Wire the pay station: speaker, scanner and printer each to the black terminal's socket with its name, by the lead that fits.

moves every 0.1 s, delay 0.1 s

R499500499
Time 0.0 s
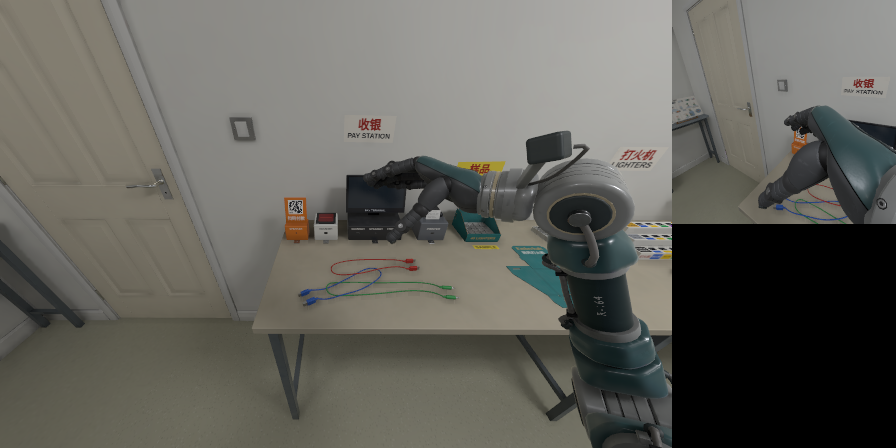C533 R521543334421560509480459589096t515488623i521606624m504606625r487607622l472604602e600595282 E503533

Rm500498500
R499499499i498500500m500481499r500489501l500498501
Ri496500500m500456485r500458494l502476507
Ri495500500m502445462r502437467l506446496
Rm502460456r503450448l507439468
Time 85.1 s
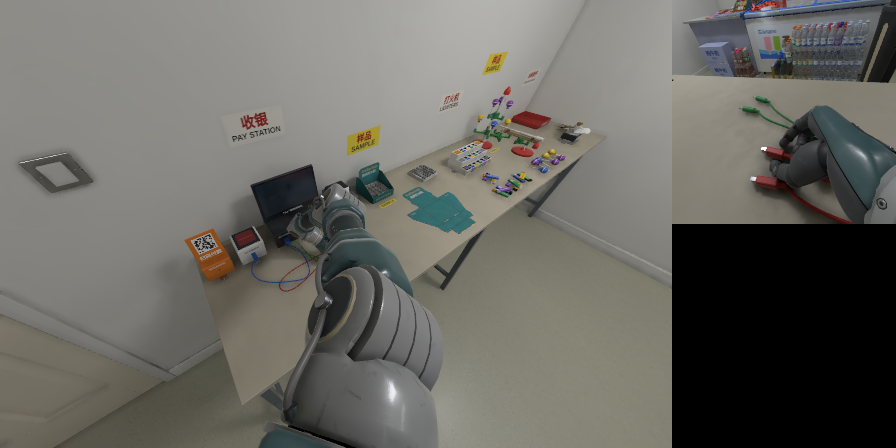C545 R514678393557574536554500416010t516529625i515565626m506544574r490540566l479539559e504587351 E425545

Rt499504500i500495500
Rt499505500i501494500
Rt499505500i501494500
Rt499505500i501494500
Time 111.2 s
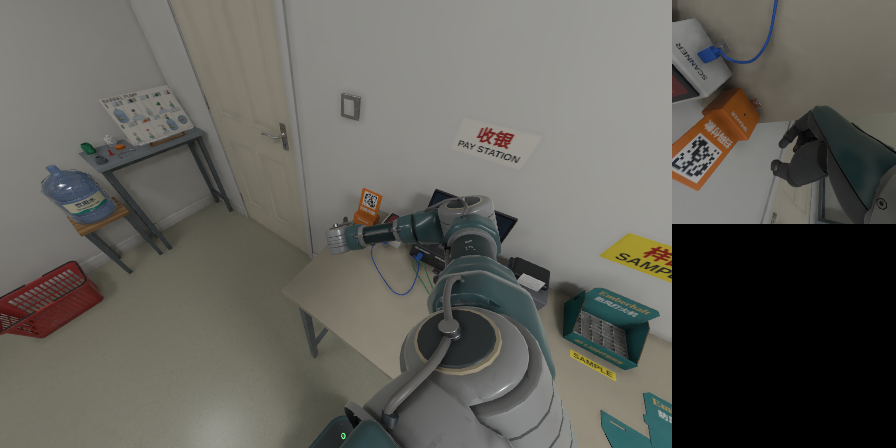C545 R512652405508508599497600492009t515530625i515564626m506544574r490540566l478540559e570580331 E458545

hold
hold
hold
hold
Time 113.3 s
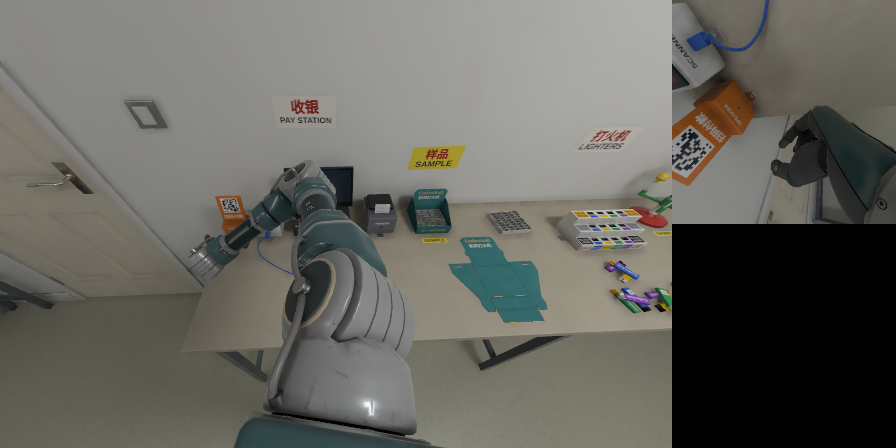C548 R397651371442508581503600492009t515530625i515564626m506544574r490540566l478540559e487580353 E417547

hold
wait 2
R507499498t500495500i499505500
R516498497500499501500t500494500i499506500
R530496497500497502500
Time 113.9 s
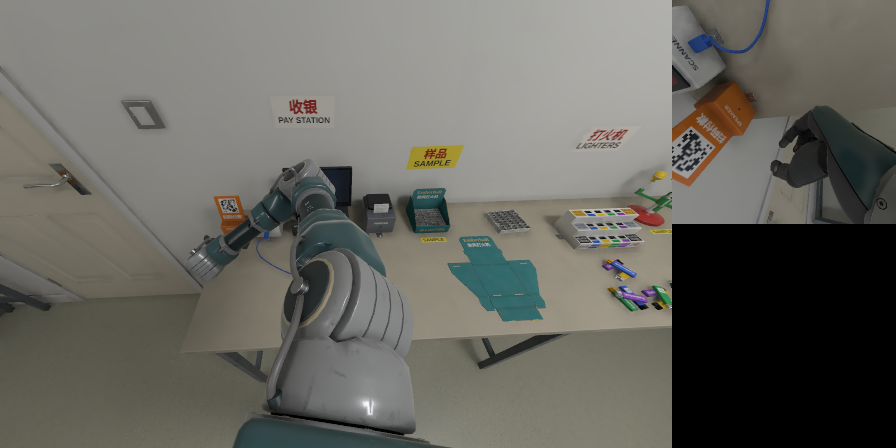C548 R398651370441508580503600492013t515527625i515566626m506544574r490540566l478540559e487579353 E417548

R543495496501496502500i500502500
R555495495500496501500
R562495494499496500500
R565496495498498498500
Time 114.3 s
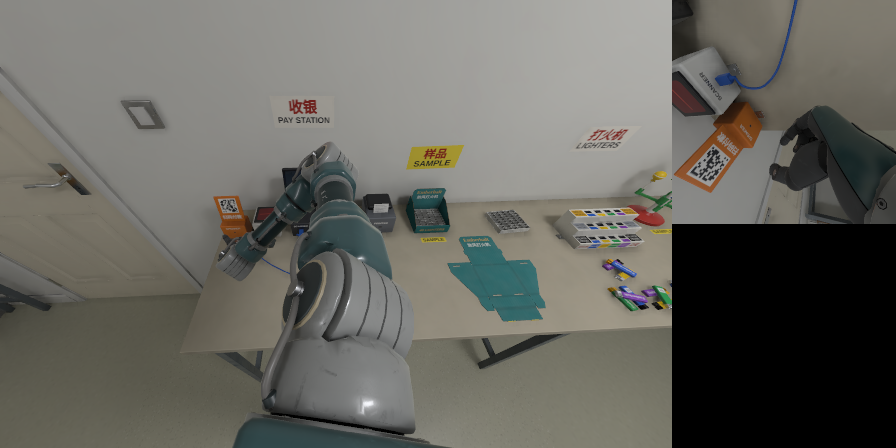C548 R417649369437507577501600492017t515524625i515569626m506544574r490540566l478540559e499572356 E417548

R565497496497500496500
R564498497495502494500
R564500498492504491500
R563501500490507488500
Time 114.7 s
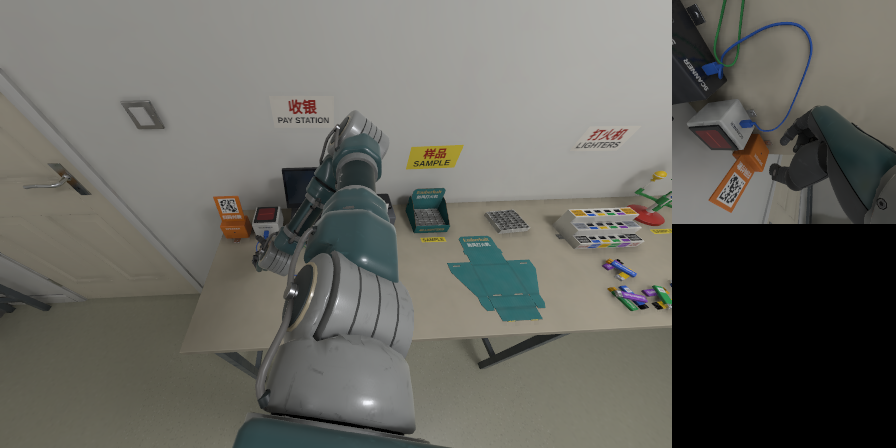C548 R444649367438517576508599485018t515524625i515569626m506544574r490540566l478540559e513557358 E417548

R561502502488510485500
R555504503486512483500e517473493
R549506504485513482500
R543506504485513482500
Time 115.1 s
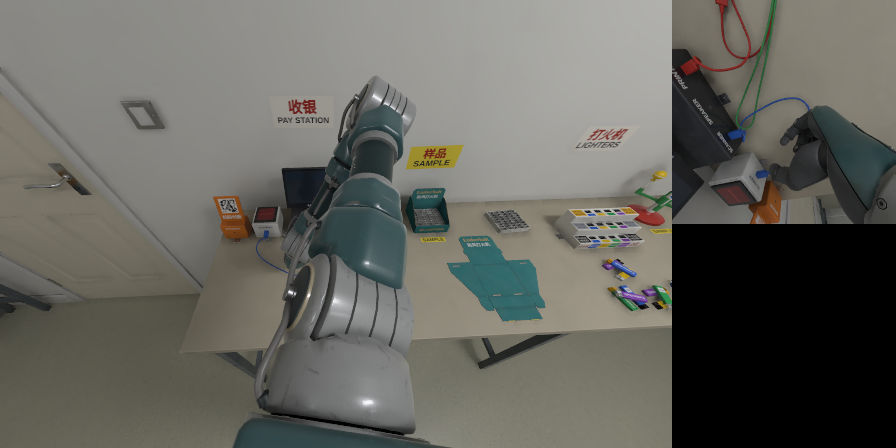C548 R470651368456543579526590465018t515524625i515569626m506544574r490540566l478540559e521542356 E417548

R539506505485514483500
R535507506485514483500
R533507507485514483500
R531507506485514483500
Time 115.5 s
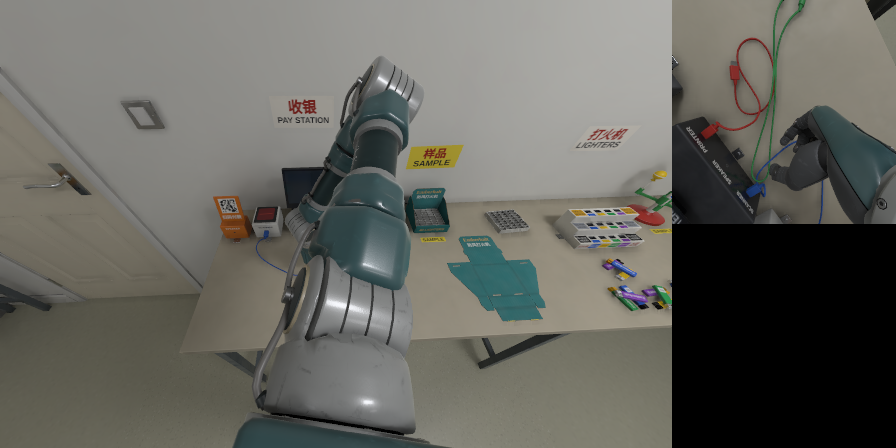C548 R487655371485567572537572441018t515524625i515569626m506544574r490540566l478540559e522535354 E417548

R530508505484514483500
R529509505484514484500
R528508506485514484500
R528508506485514483500
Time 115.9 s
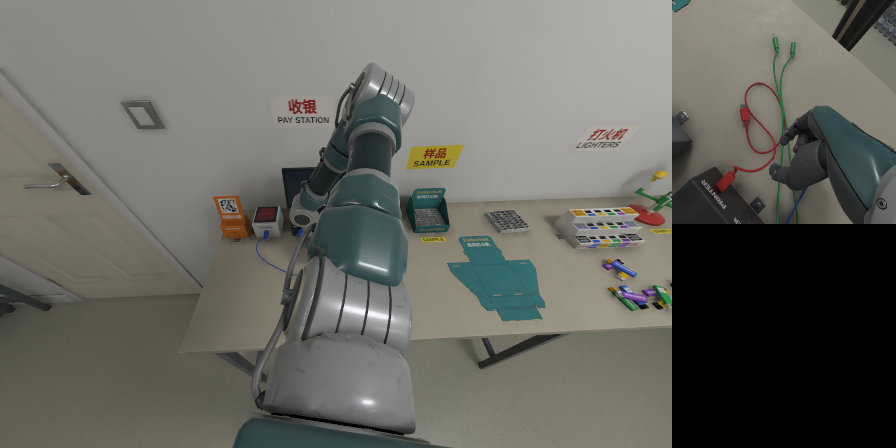C548 R501659373515582555537547420018t515524625i515569626m506544574r490540566l478540559e520537355 E417548

R527509506484514483500
R526509507485514484500
R525509507485513484500
R523508506487512486500
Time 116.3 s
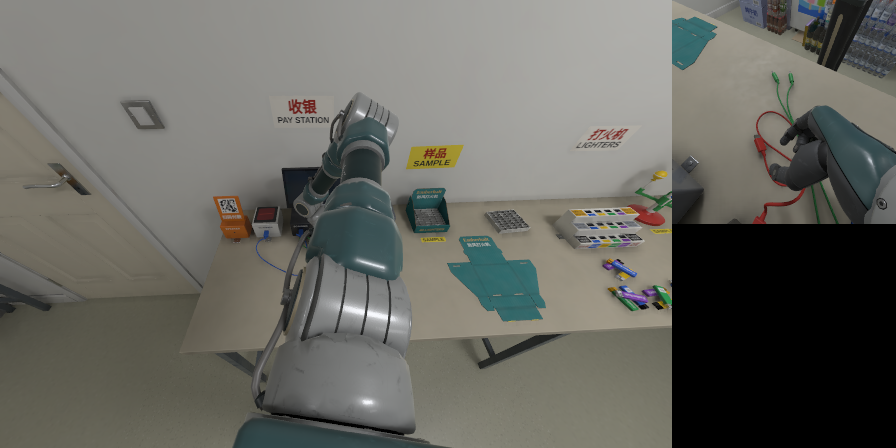C548 R514663376544584530527519406018t515524625i515569626m506544574r490540566l478540559e516548357 E417548

R519507505489510488500
R514505503493507491500
R509503501496505495500
R505500500498502498500
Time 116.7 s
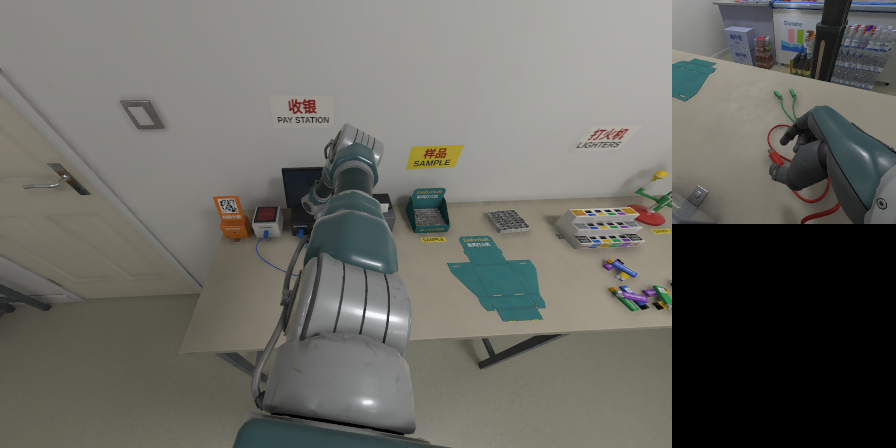C548 R521666377560580511516501401018t515524625i515569626m506544574r490540566l478540559e512562357 E417548

hold
hold
R500500499
R500501499
R502507498
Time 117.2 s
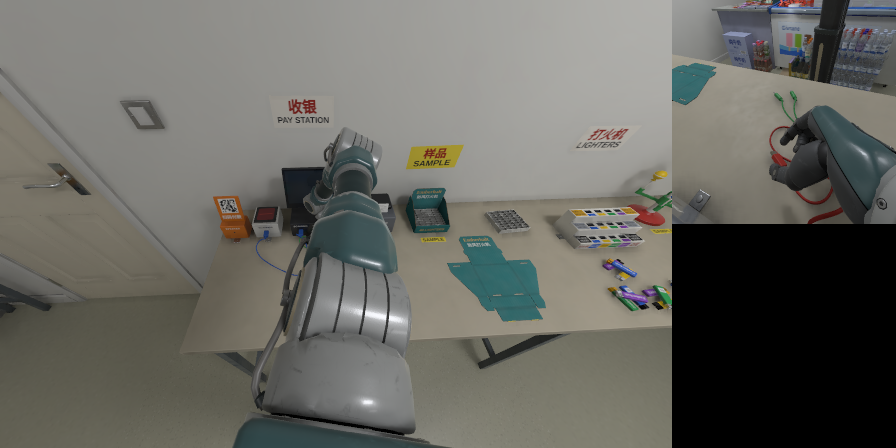C548 R522666377560579509515500401018t515524625i515569626m506544574r490540566l478540559e511564357 E417548

R504513496
R505517495
R504518496
R502517497
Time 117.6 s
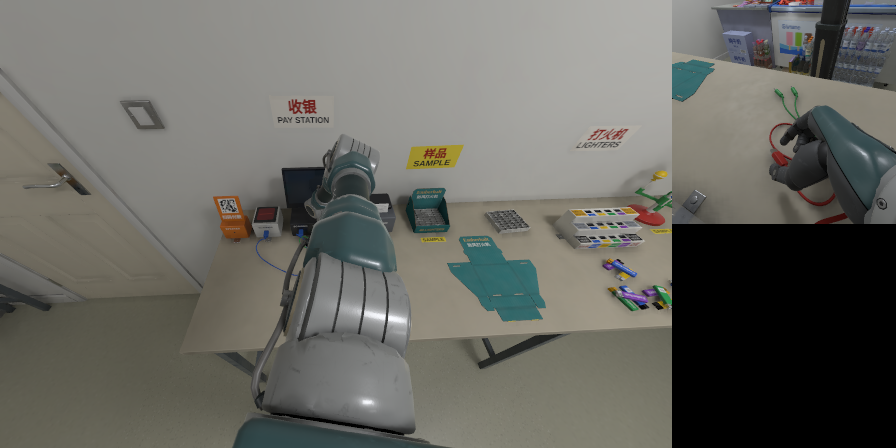C548 R524671376561579509515500401018t515524625i515569626m506544574r490540566l478540559e510568357 E417548

R501514498
R501510499
R500507499
hold
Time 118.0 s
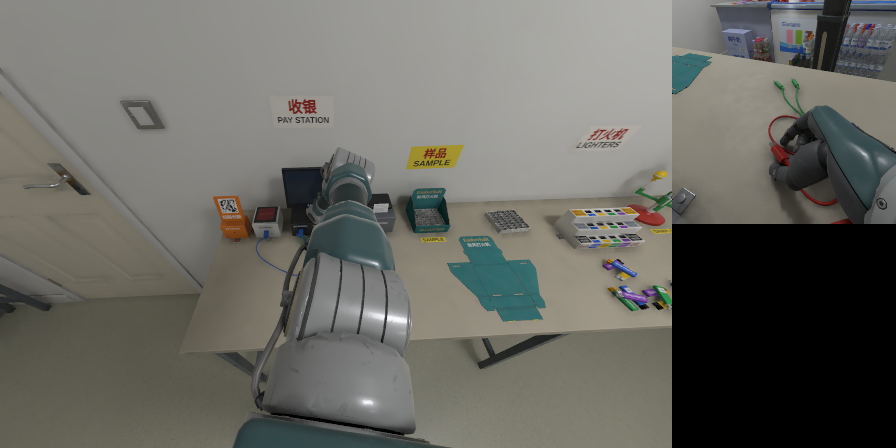C548 R524677376561579509515500401017t516524624i515569626m506544574r490540566l478540559e509574356 E417548

R501504499500500500500
Rt498499500i499501500
Rt497499500
R501503498t497498500
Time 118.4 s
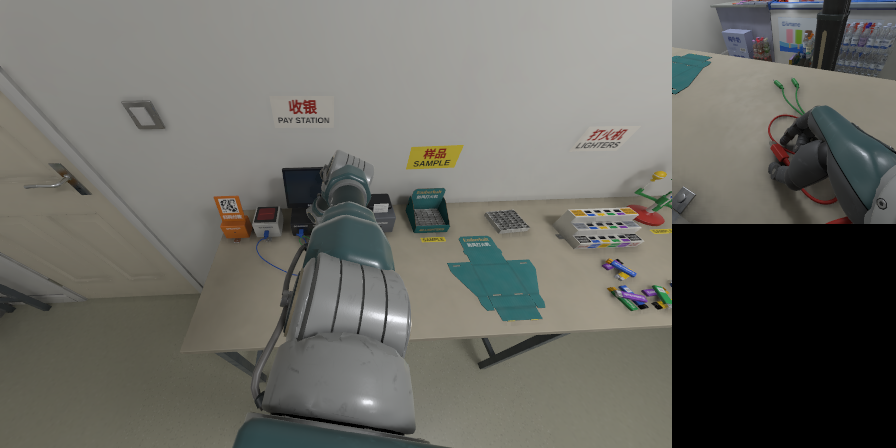C548 R524677377561579509515500401017t517525624i516569626m506544574r490540566l478540559e508575356 E417548

R500501498
R500499499t497501500i499497500
R500497499t498504500i499495500
R500497499t499504500i500494500
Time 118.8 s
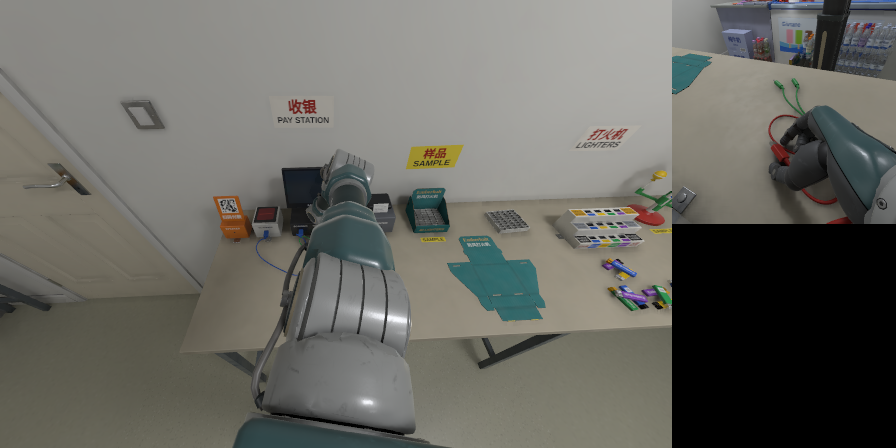C548 R524677376561579509515500401016t516525624i515569626m506544574r490540566l478540559e508575356 E417548

R500497498t500504500i501494500
Rt500504500i501494500
Rt500504500i501494500
R500499499t500504500i500494500
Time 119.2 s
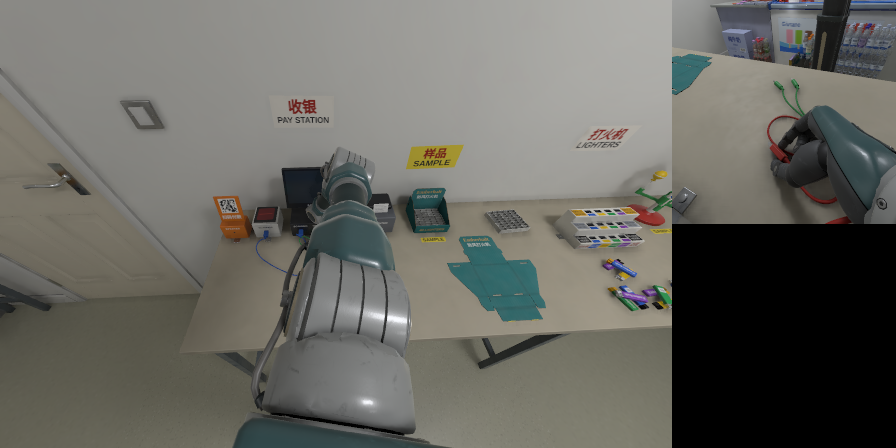C548 R524676376561579509515500401007t515530624i516561626m506544574r490540566l478540559e509574356 E417548

Rt500504500i500494500
Rt500504500i501493500
Rt500502499i501496498
Rt500506498i501492497m500500498r500500498l501500499
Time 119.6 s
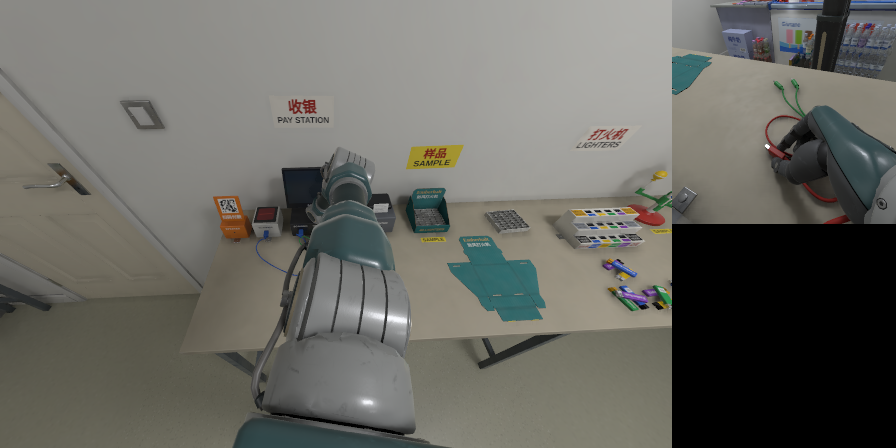C548 R524676376561579509515500401002t515533625i516556627m506544574r490540566l478540559e509574356 E417548

Rt501509497i501492496m500500497r500500497l501500497
Rm500500497
Rm500500497r500500497l500500498
Ri501492498m500500497r500500497l500500498
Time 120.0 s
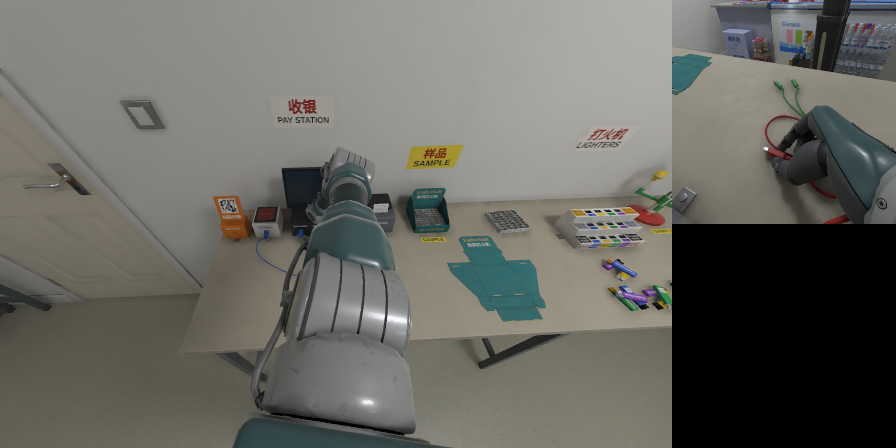C548 R524676376561579509515500401000t515534624i516555625m506544571r490540563l479540557e509574356 E417548

Rm500500497l500500498
Rm500500497r500500497l501501498
hold
Rm500500497r500501497l500501498
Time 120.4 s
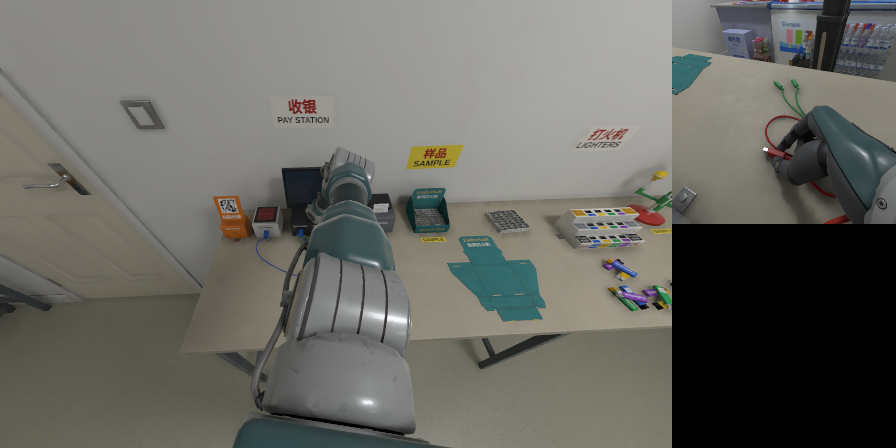C548 R524676376561579509515500401000t515534624i516555626m506544567r490540559l479541554e509574356 E417548

hold
Rm500500497r500501498l500500498
hold
R501499499500499500500m500501498r500501499l500501499
R501499500500497499500
R501499501501493498500
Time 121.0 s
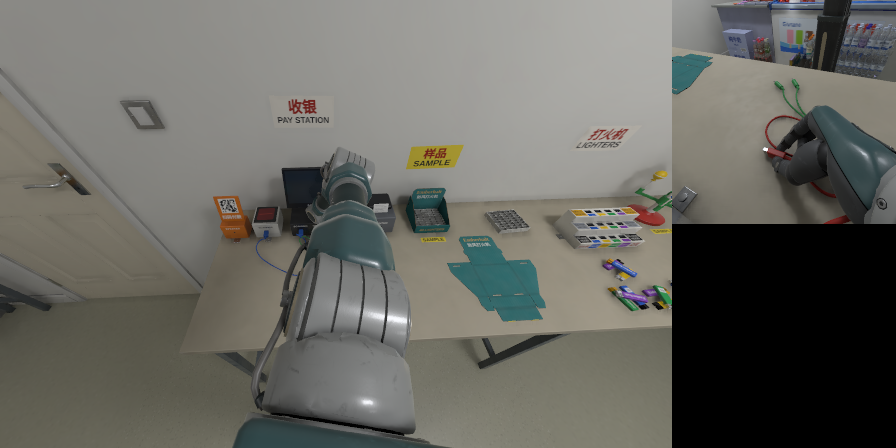C548 R524676376561579510516500401000t515534624i516555626m506545563r490542557l478541551e509574356 E417548

R501500502501490498500r499501499
R501499503501488498500
R501499503501487498500
R502499503501488497500
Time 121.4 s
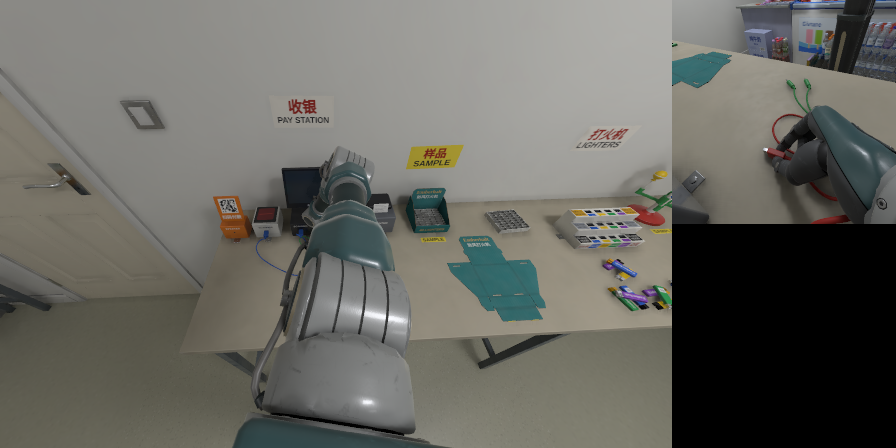C548 R524676378561577520531500405001t515534624i516555626m506545563r490542556l478542551e508573356 E417548

R502500503501489497500
R501500501501492498500
R501500500501495500500t501506499i501494498
R501499500t500502499i500498499
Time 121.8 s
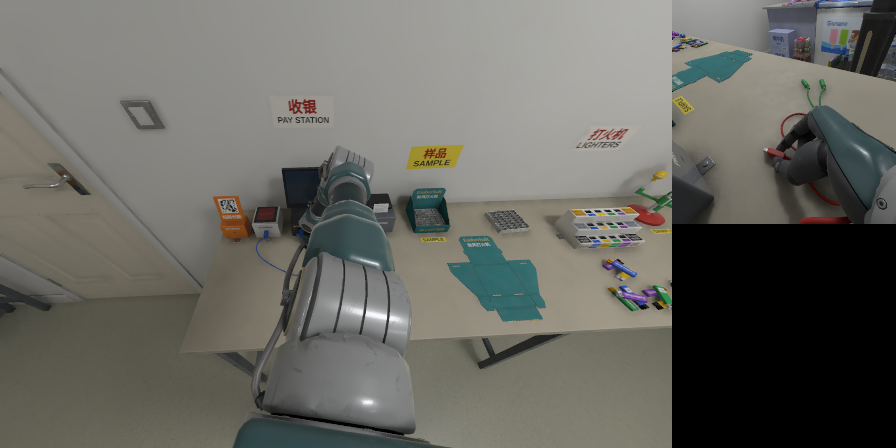C548 R525676380560574529544500410001t515534624i516555626m506545563r490542556l478542551e508573356 E417548

Rt500499500i500501500
Rt500499500i500501500
Rt500498500i500502500
Rt500498500i499502500
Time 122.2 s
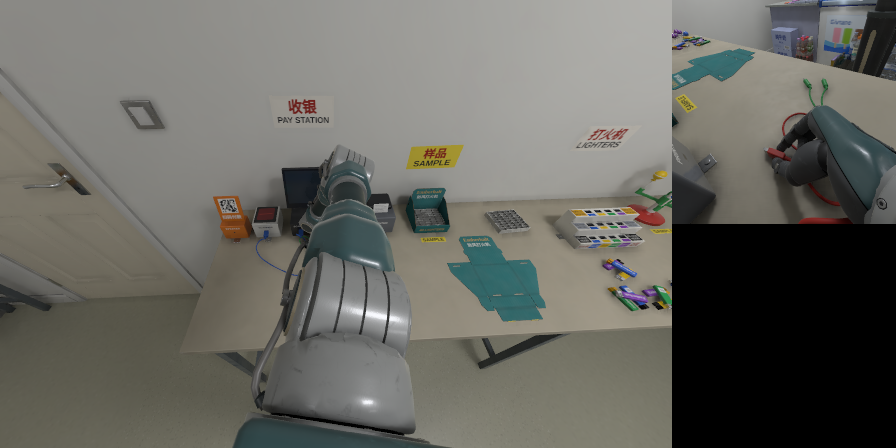C548 R525676380559575530545500410003t515532624i516556626m506545563r490542556l478542551e508573356 E417548

Rt500494500i499507500m500500502r500499501l500499501
Ri499508499m500501504r501497503l500500503
Rm500500505r500498506l500499504
Rt501500500i500503500m500498507l501497504
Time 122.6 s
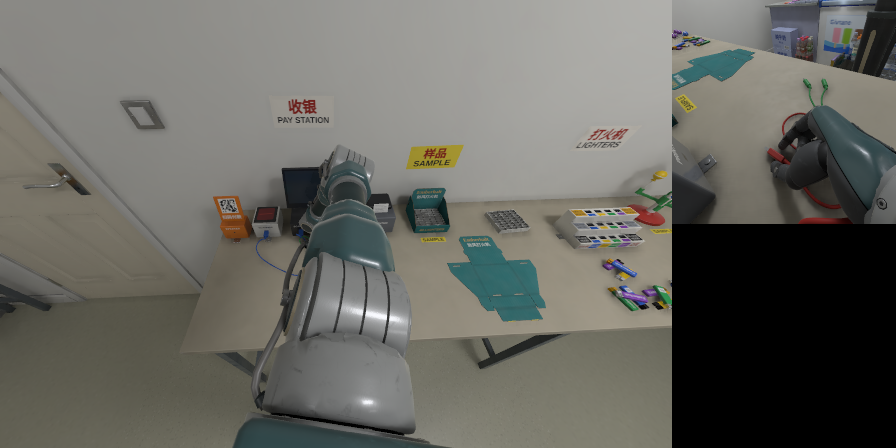C548 R525676380559575530544500410012t515527624i515563625m506546566r490540558l478541553e508573356 E417548

Rt501502500r500500503l501498504
R499501499t500502500m500499504r500500502
R499503499m500500502r500500502
R498503500m500500502r500500502l500500502
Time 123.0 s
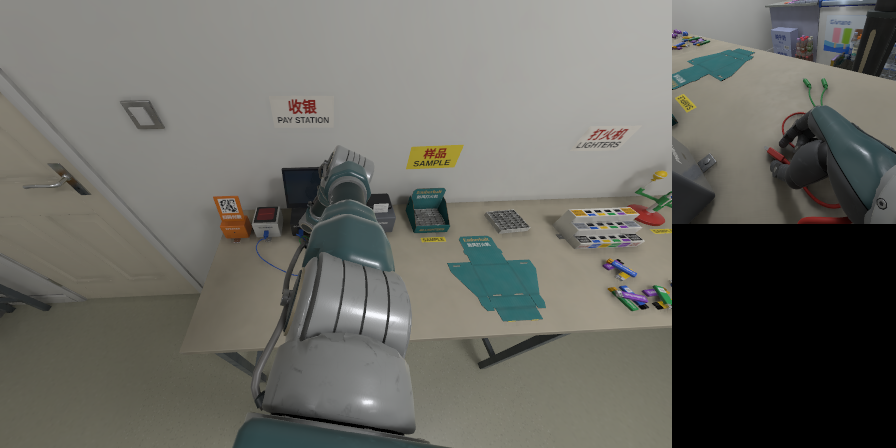C548 R525677380559575530544500410011t515528624i515565626m506543572r490540563l479539557e508573356 E417548

R498503500m500500502r500500502
Rr500500502
Rt499499501
Rt498499501i499500500
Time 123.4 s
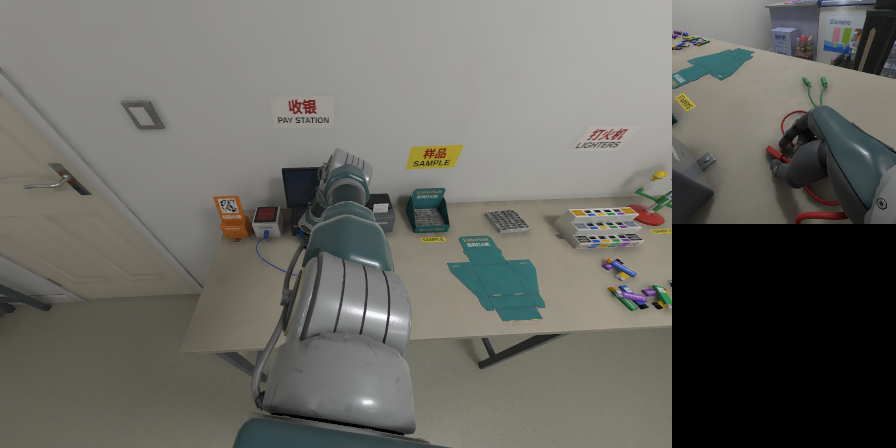C548 R524677381560574530544500410010t516529624i516565626m506543574r490540565l478539559e507574356 E417548

R500502499500500500500
hold
Rt497498500
R500502500500503500500
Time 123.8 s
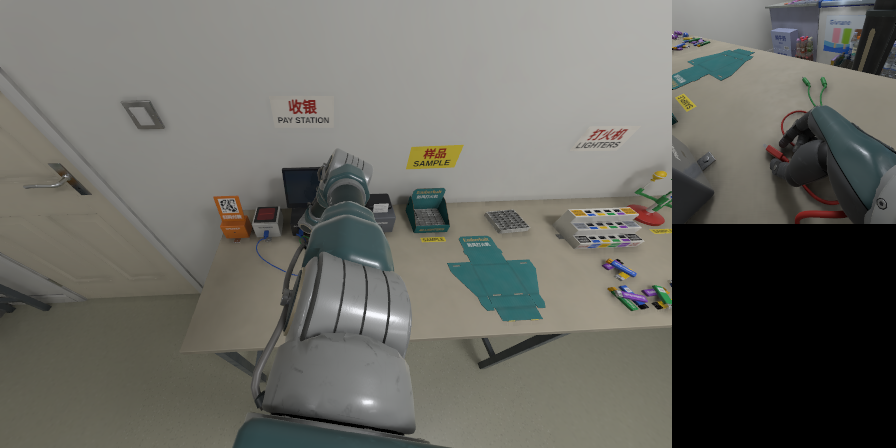C548 R524677381560574530544500410009t516530624i515565626m506543574r490540566l478539559e507575356 E417548

R500501501500506501500t498502500i500496500
R500501501500508501500t499504500i500494500
R500500501500508500500i500494500
R500500500500505500500t499504500i500494500
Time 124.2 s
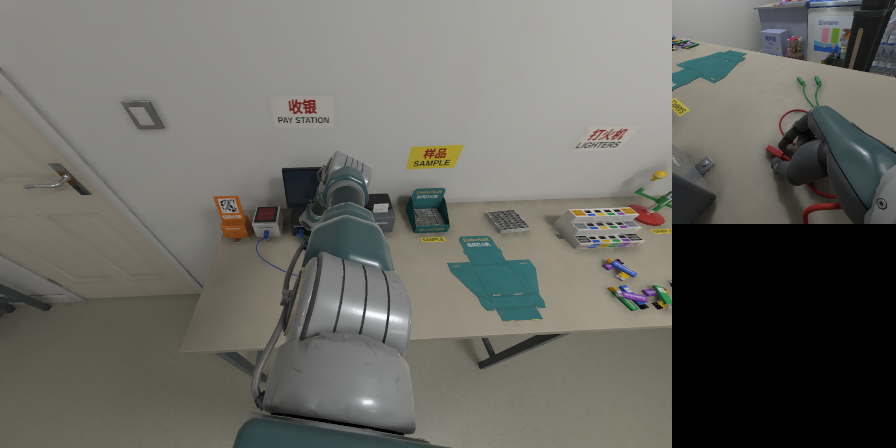C548 R524677381562574524536500407005t516533624i516561626m506543574r490540566l478539559e507576356 E417548

Rt499504500i501494500
Rt499504500i501493500
Rt499501500i500496499
Rt500506498i501493497m500500499r500501499l501500499
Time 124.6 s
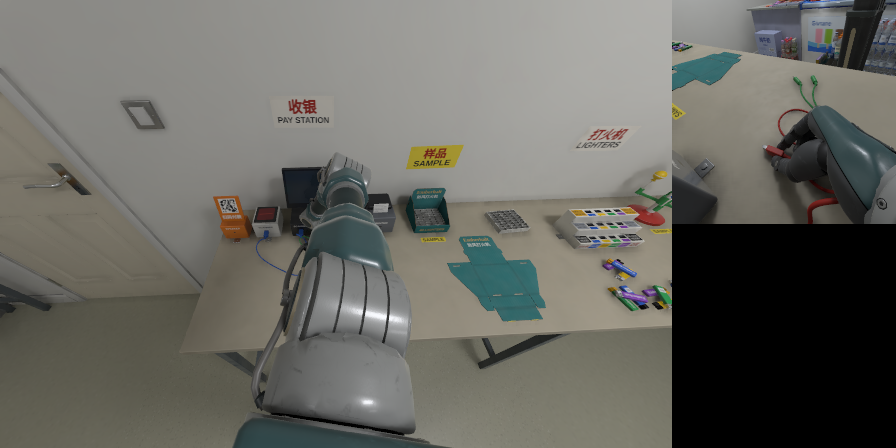C548 R524677381563574523534500406000t516535625i516557627m506543574r490540566l478539559e507577355 E417548

Rt500509497i502490496m500500497r500500497l501500497
Rt500509497i502493497
Ri501494497m500500497r500500497
Ri501495497m500500497r500500497l501500498
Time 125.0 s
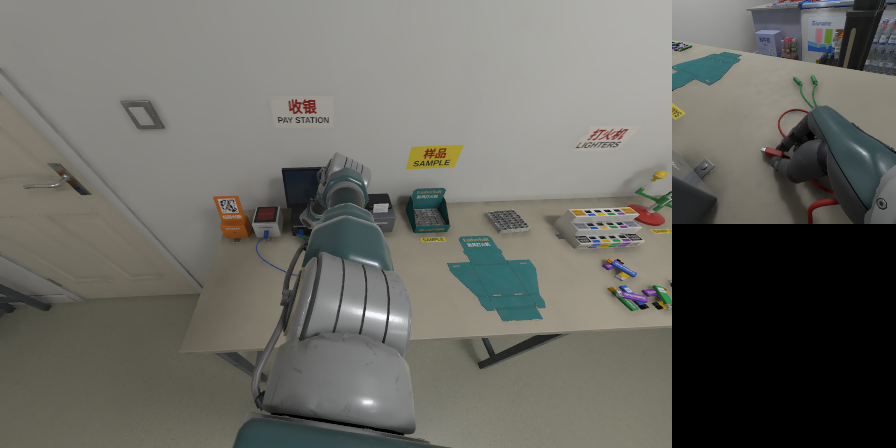C548 R524677381563574523534500406000t516534625i517554626m506543571r490540563l479539557e507577355 E417548

Rm500500497l501501498
Ri501493496m500500497r500500497l500500498
Rt499506499i500495498m500500497l500500498
Rt499506498r500501498l500501498
